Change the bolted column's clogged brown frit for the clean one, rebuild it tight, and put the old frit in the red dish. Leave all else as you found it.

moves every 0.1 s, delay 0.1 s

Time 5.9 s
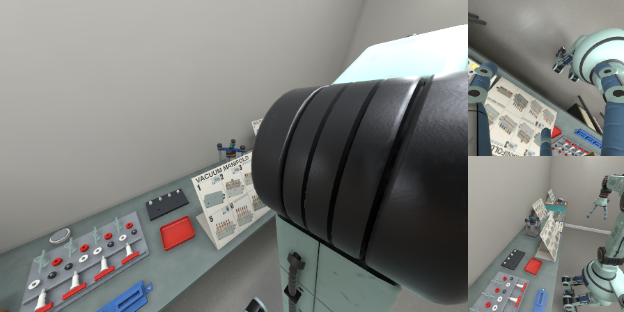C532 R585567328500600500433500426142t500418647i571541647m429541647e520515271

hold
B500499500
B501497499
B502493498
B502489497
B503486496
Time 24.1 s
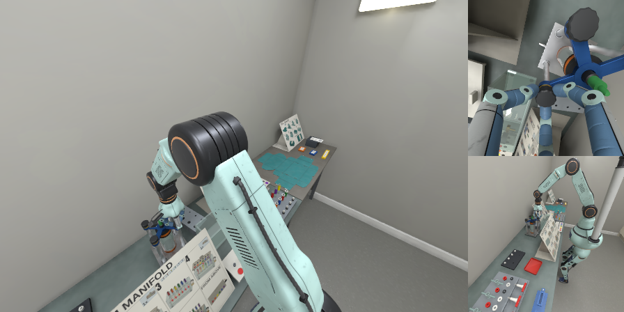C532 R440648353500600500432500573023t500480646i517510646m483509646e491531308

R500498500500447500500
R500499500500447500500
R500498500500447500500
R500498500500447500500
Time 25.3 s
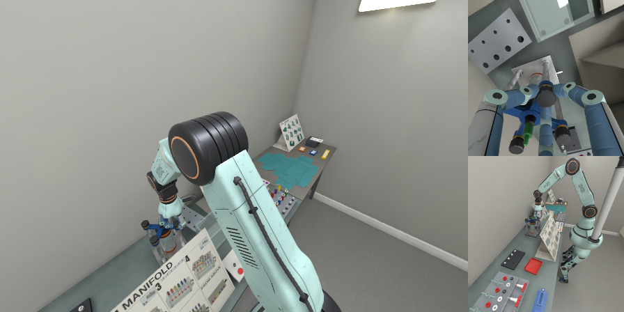C532 R440648353500600500501500400023t500480646i517510646m483509646e491531307

R500499500500450500500t500516492i480487487m521489487
R500498500500467500500t500505498i493495497m508496497
Rt500499500i501500500m499500500
R500499500500518500500t500497500i502502500m497501500
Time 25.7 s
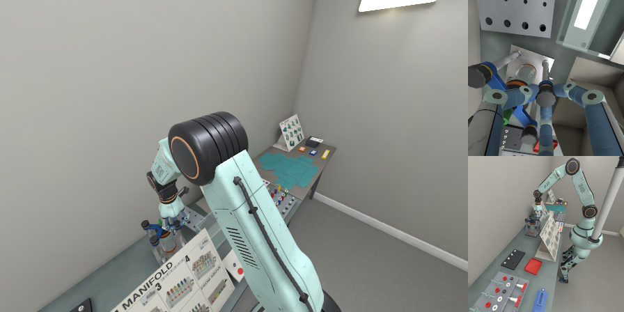C532 R440647353500600500557500418024t500480646i518510646m483510646e491531307

R500499500500543500500t500495500i504502500m496502500
R500500500500553500500t500494500i505503500m494503500
R500500500500555500500i505503500
R500500500500555500500i503502500m497502500
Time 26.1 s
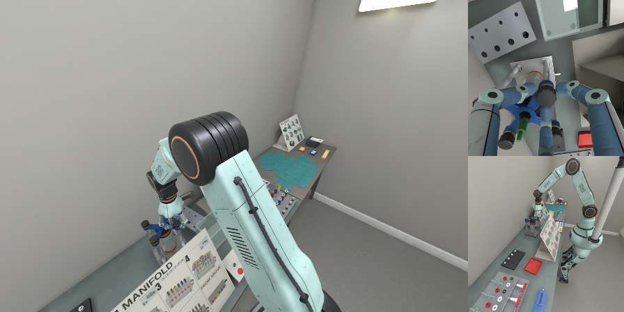C532 R440647353500600500498500400035t500474646i522513646m478513646e491531307

R500500500500555500500
R500500500500555500500
R500500500500555500500t500500501
R500500500500556500500
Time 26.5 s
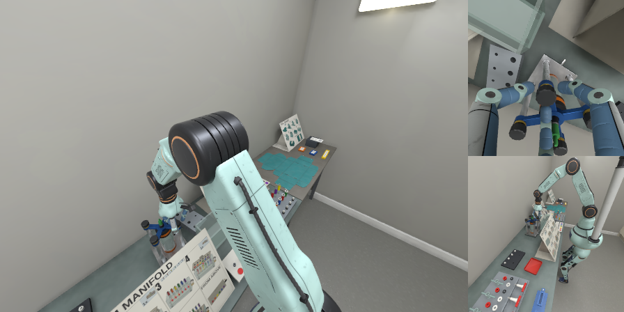C532 R440647353500600500425500434039t500472646i524514646m476514646e491531307

R500500500500556500500
R500500500500555500500
R500500500499555500500
R500500500499555500500
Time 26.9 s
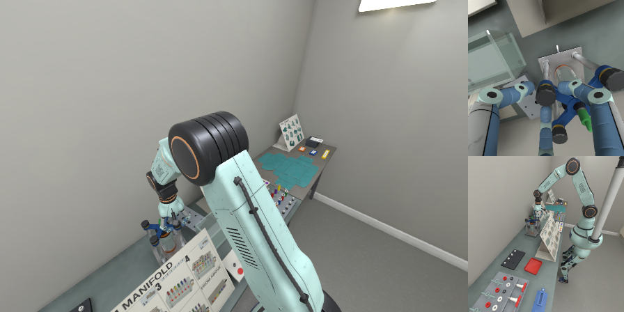C532 R440647353500600500403500523039t500472647i524514646m476514646e491531307

R500500500500555500500
R500500500500555500500
R500500500500555500500
R500500500500556500500
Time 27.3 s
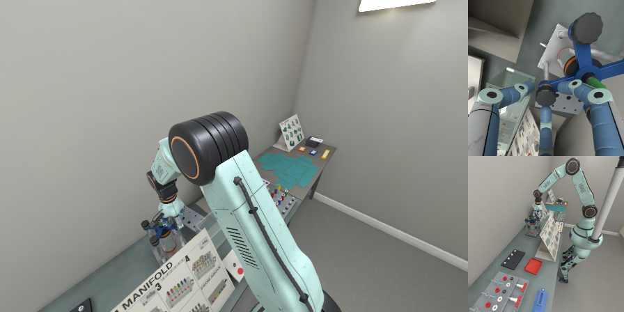C532 R440647353500600500443500582039t500473647i524514646m476514646e491531307

R500500500500555500500
R500500500500555500500
R500500500500555500500
R500500500500555500500
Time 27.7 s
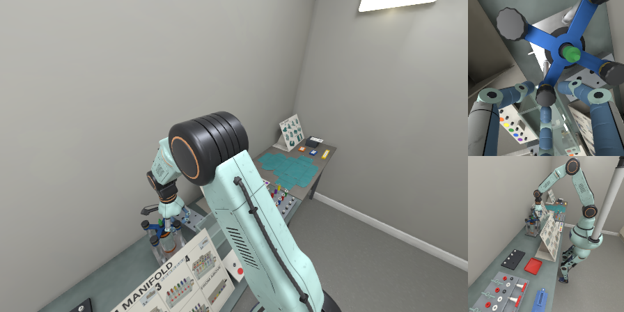C532 R440647353500600500522500597039t500473647i524514646m476514646e491531307

R500500500500555500500
R500500500500555500500
R500500500500555500500
R500500500500555500500
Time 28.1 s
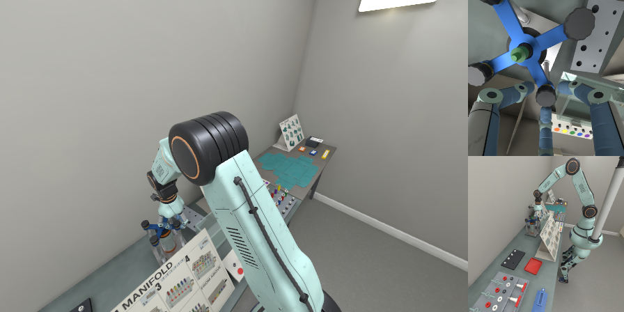C532 R440647353500600500587500549039t500473647i524514646m476514646e491531307

R500500500500556500500t500506500i496498500m504498500
R500500500500555500500
R500500500500551499500t500506500i496498500m504498500
R500500500500532499500t500506500i496498500m504498500
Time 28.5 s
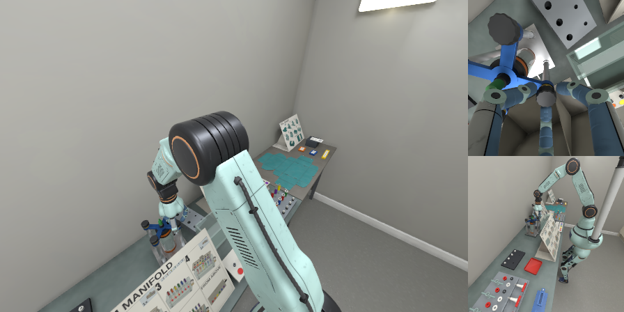C532 R440647353500600500595500468032t500477647i521512646m479512646e491531307

R500500500t500506499i496498500m504498500
Rt500501499i496497500m504498500
R501500500500500500500t500503499i499499500m501499500
R501500500500496500500t500511495i489493494m511493494
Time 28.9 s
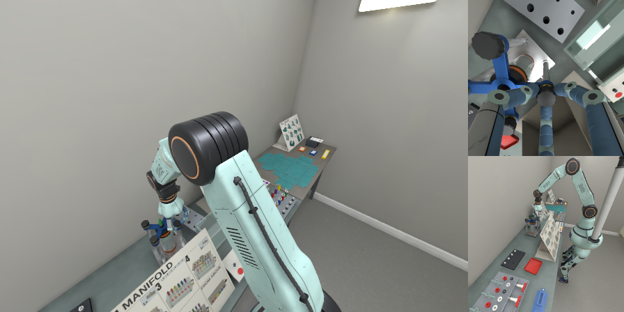C532 R440647353500600500587500451026t500479647i519511647m481511647e491531307

R500500500500477500500t500519491i481489488m520489488
R500500500500457500500t500521490i479488487m522488487
R500499500500447500500t500518491i482489489m520489489
R501499500500445500500t500516493i483489491m518490490
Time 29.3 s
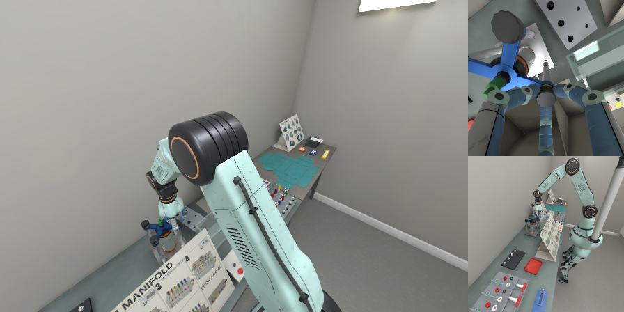C532 R440647353500600500600500493023t500481646i517511646m482510646e491531307

R501499500500445500500i484489491
R501499500500445500500t500515493i485490492m517491491
R501499500500446500500
R501499500500445500500i485490492m516491491
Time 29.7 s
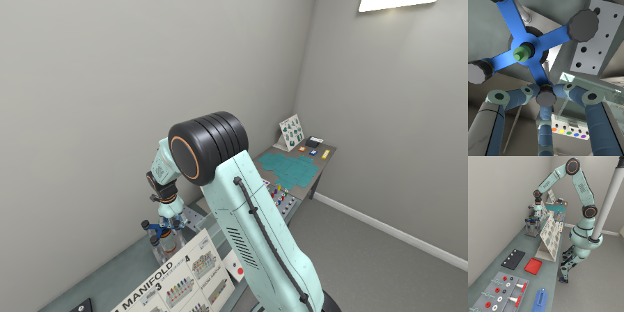C532 R440647353500600500573500569023t500481647i517510646m482510646e491531307

R501499500500445500500
R500499501500446500500
R500499501500445500500t500514494i486490492m515491492
R500499501500445500500
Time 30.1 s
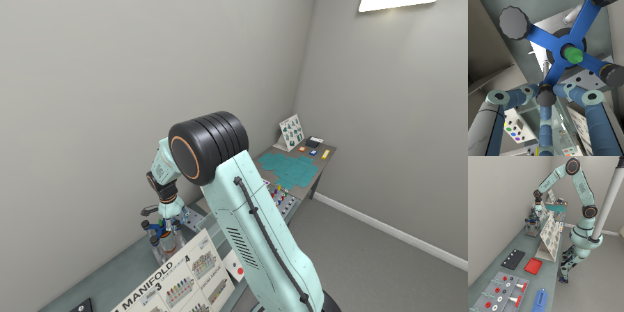C532 R440647353500600500499500600023t500481647i517510646m482510646e491531307

R500499501500445500500
R500499501500446500500
R500499500500446500500
R500499500500445500500
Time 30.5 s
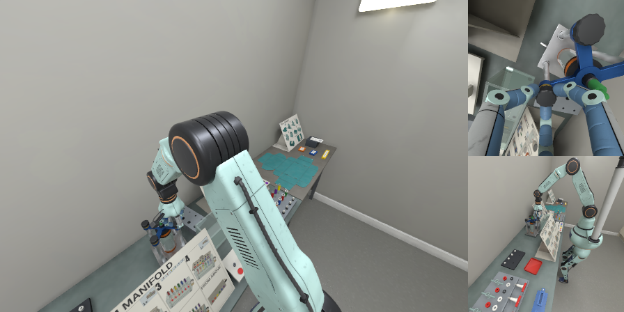C532 R440647353500600500426500567024t500481647i517510646m482510646e491531307

R500499500500444500500
R500499500500445500500
R500500500500445500500
R500500500500445500500
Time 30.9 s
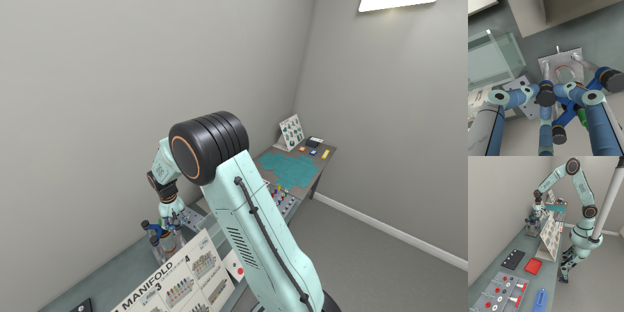C532 R440647353500600500400500490023t500481647i517510646m482510646e491531307

R500499500500445500500
R500499500500446500500
R500499500500445500500
R500499500500445500500
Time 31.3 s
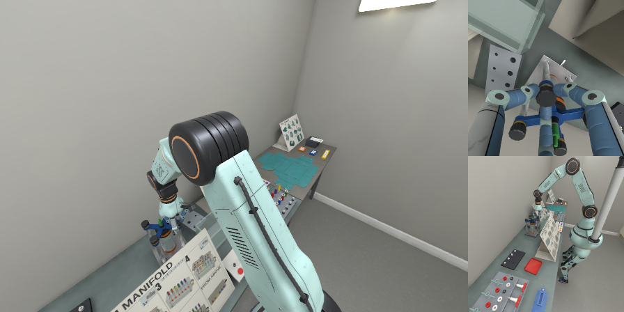C532 R440647353500600500440500420023t500481647i517510646m482510646e491531307

R500499500500445500500
R500499500500445500500
R500499500500445500500
R500500499500448501500t500511495i490492494m512493494
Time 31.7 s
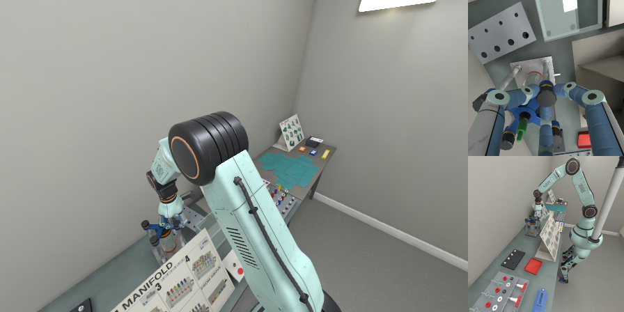C532 R440647353500600500519500402023t500481647i517510646m482510646e491531307

R500500499500466501500t500504498i496497498m504498498
R500499500500488500500t500499500i501501500m499501500
R500500500500518500500t500497500i503502500m497502500
R500500500500543500500t500495500i504502500m496502500
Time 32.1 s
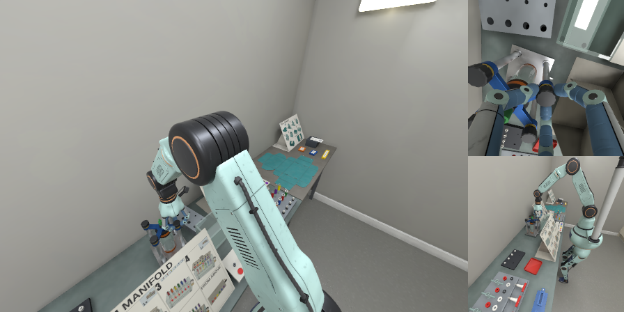C532 R440647353500600500553500415027t500479647i519511646m481511646e491531307

R500500500500553500500t500492499i506504500m494503500
R500500500500555500500i504502500m496502500
R500500500500555500500t500497500
R500500500500555500500
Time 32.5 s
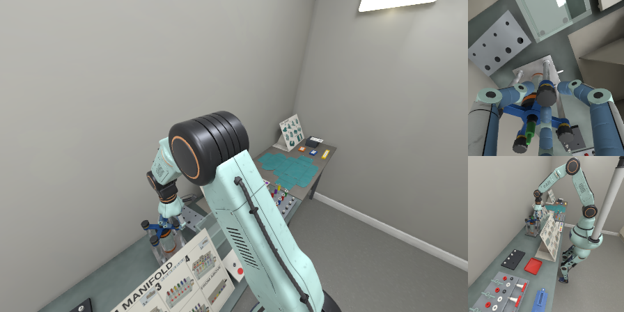C532 R440647353500600500477500403039t500472646i524514646m476514646e491531307

R500500500500555500500
R500500500499554500500
R500500500499555500500
R500500500500556500500
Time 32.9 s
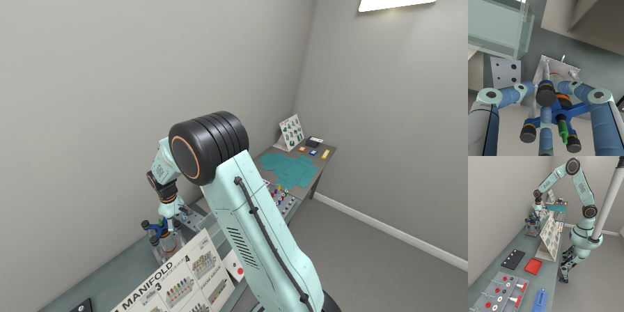C532 R440647353500600500412500452039t500472647i524514646m476514646e491531307

R500500500500556500500
R500500500500555500500
R500500500500555500500
R500500500500555500500
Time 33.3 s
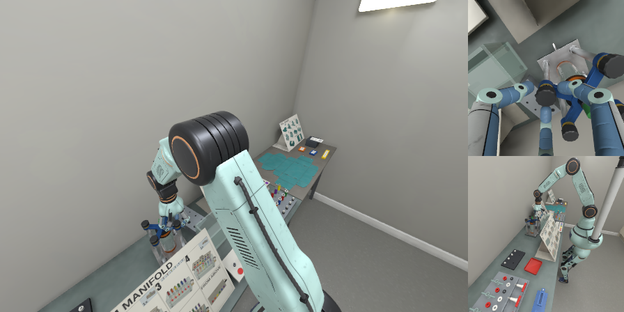C532 R440647353500600500406500533039t500472647i524514646m476514646e491531307

R500500500500555500500
R500500500500555500500
R500500500500556500500
R500500500500555500500
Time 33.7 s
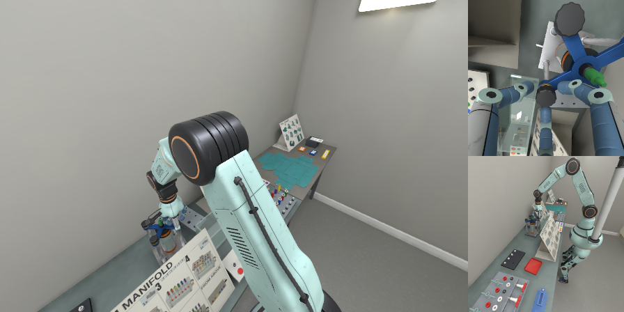C532 R440647353500600500471500596039t500472647i524514646m476514646e491531307

R500500500500555500500
R500500500500556500500
R500500500500555500500
R500500500500555500500
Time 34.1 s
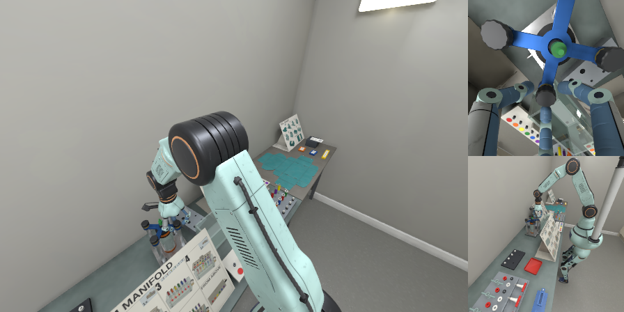C532 R440647353500600500543500590039t500472647i524514646m476514646e491531307

R500500500500555500500
R500500500500555500500
R500500500500555500500
R500500500501555500500t500505500i497498501m503498501
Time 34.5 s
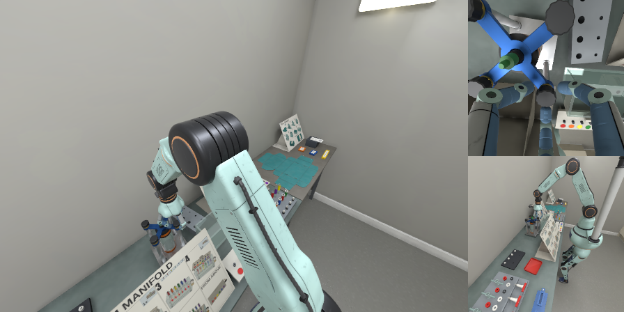C532 R440647353500600500596500529039t500472647i524514646m476514646e491531307

R500500500501555500500
R500500500500551500500t500506500i496498500m504498500
R500500500500532500500t500505500i495497500m505497500
R500500500500511500500t500505500i495497500m505497500
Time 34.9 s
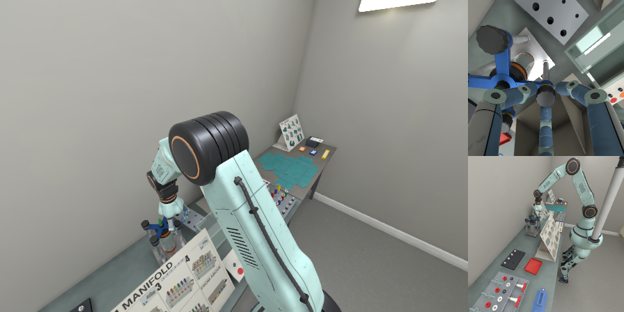C532 R440647353500600500589500454031t500478647i521512647m479512647e491531307

Rt500506500i495497500m505498500
Rt500502499i499499499m501499499
Rt500506497i493496496m507496496
Rt500511495i487493493m513492493
Rt500515493i483490491m517490491
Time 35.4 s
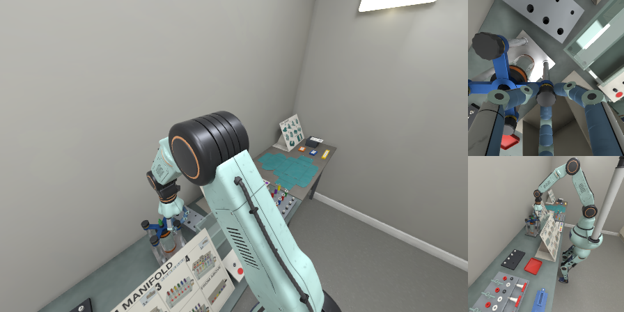C532 R440647353500600500587500450026t500480647i518510647m482511647e491531307

hold
R501500500
Rt500513494
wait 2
R500500499500477500500
R500500499500454500500
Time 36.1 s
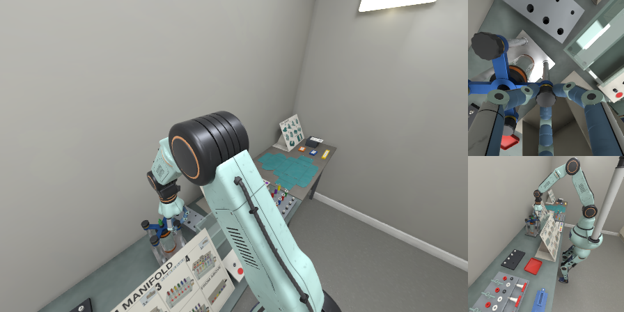C532 R440647353500600500589500455023t500481647i517510646m482510646e491531307

R501500500500446500500
R501500500500446500500
R501500500500446500500
R501500500500445500500
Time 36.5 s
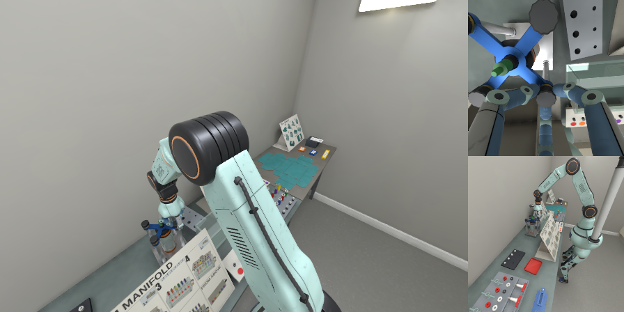C532 R440647353500600500594500533023t500480647i517510646m482509646e491531307

R500500500500445500500
R500500500500445500500
R501500500500445500500
R501500500500445500500
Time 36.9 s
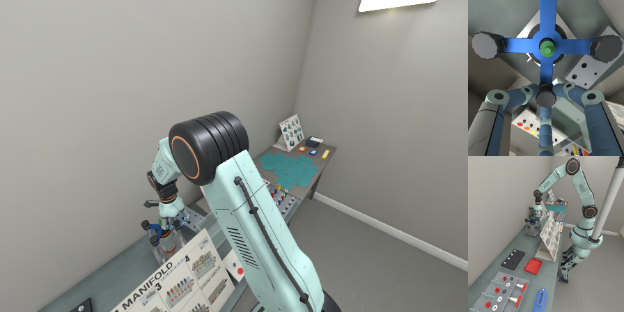C532 R440647353500600500540500592023t500481647i517510646m482510646e491531307

R501500500500445500500
R501500500500445500500
R500500500500445500500
R500500500500445500500
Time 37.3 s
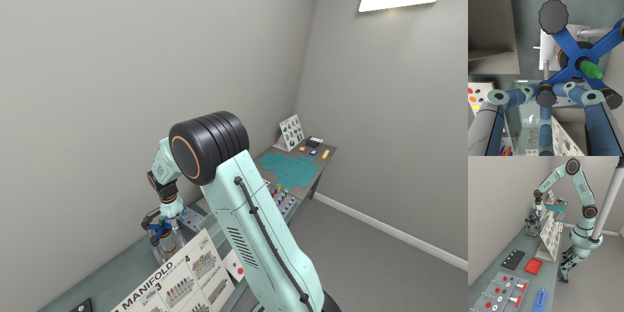C532 R440647353500600500459500591023t500481647i517510646m483510646e491531307

R500500500500445500500
R500500500500445500500
R500500500500445500500
R500500500500445500500
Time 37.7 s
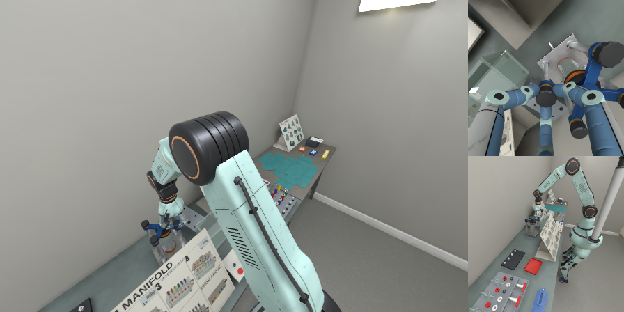C532 R440647353500600500405500531023t500481647i517510646m482510646e491531307

R500500500500445500500
R500500500500445500500
R500500500500445500500
R500500500500445500500
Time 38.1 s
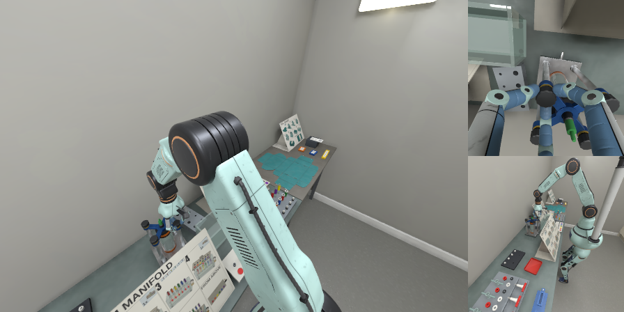C532 R440647353500600500413500451023t500481647i517510646m482510646e491531307

R500500500500445500500
R500500500500445500500
R500500500500446500500
R500500500500445500500i485490492
